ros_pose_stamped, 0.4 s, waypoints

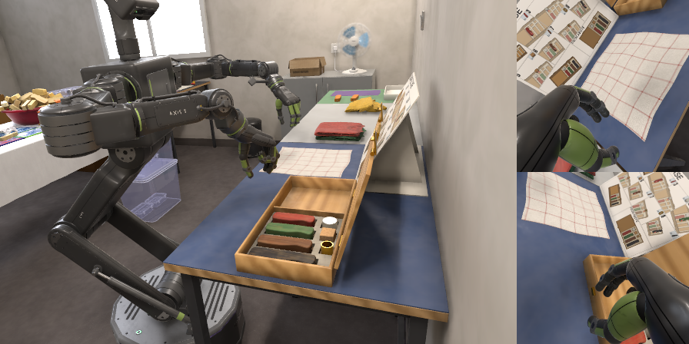R 424 -232 105, 0 1 -100, 78 63 1, 36, tips 15 21 124, 24 73 125, 7 72 125, -10 40 66, -22 39 59. L 470 274 99, 2 2 -100, -74 67 0, 43, tips 15 -18 124, 24 -76 125, 6 -77 125, -10 -40 66, -22 -39 59. Base. Camera 563 -1076 446, -15 91 -37, 99 13 -9
right_pose: {position: {x: 0.4237, y: -0.2317, z: 0.1047}, orientation: {x: -0.429, y: -0.903, z: -0.003, w: 0.001}}
right_gripper: {position: 0.0359}
right_thumb: {thumb_x: 0.0149, thumb_y: 0.0214, thumb_z: 0.1238}
right_index: {index_x: 0.0238, index_y: 0.0725, index_z: 0.1252}
right_middle: {middle_x: 0.0067, middle_y: 0.0721, middle_z: 0.1248}
right_ring: {ring_x: -0.0099, ring_y: 0.0401, ring_z: 0.0657}
right_little: {little_x: -0.0217, little_y: 0.0395, little_z: 0.0593}
left_pose: {position: {x: 0.4704, y: 0.2736, z: 0.0988}, orientation: {x: -0.404, y: 0.915, z: 0.004, w: 0.010}}
left_gripper: {position: 0.0433}
left_thumb: {thumb_x: 0.0150, thumb_y: -0.0181, thumb_z: 0.1240}
left_index: {index_x: 0.0238, index_y: -0.0763, index_z: 0.1249}
left_middle: {middle_x: 0.0065, middle_y: -0.0765, middle_z: 0.1249}
left_ring: {ring_x: -0.0098, ring_y: -0.0404, ring_z: 0.0659}
left_little: {little_x: -0.0216, little_y: -0.0394, little_z: 0.0593}
base: {forward: 0.0000, left: 0.0000, turn_left: 0.000}

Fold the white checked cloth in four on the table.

right_pose: {position: {x: 0.4843, y: -0.0939, z: 0.0834}, orientation: {x: -0.608, y: -0.794, z: -0.011, w: 0.008}}
right_gripper: {position: 0.0421}
right_thumb: {thumb_x: 0.0149, thumb_y: 0.0181, thumb_z: 0.1238}
right_index: {index_x: 0.0238, index_y: 0.0755, index_z: 0.1251}
right_middle: {middle_x: 0.0067, middle_y: 0.0751, middle_z: 0.1247}
right_ring: {ring_x: -0.0099, ring_y: 0.0402, ring_z: 0.0653}
right_little: {little_x: -0.0215, little_y: 0.0395, little_z: 0.0593}
left_pose: {position: {x: 0.5702, y: 0.2091, z: 0.0531}, orientation: {x: -0.503, y: 0.864, z: -0.007, w: 0.003}}
left_gripper: {position: 0.0415}
left_thumb: {thumb_x: 0.0154, thumb_y: -0.0179, thumb_z: 0.1245}
left_index: {index_x: 0.0237, index_y: -0.0756, index_z: 0.1259}
left_middle: {middle_x: 0.0065, middle_y: -0.0750, middle_z: 0.1254}
left_ring: {ring_x: -0.0099, ring_y: -0.0404, ring_z: 0.0660}
left_little: {little_x: -0.0214, little_y: -0.0395, little_z: 0.0594}
base: {forward: 0.0001, left: -0.0002, turn_left: 0.000}
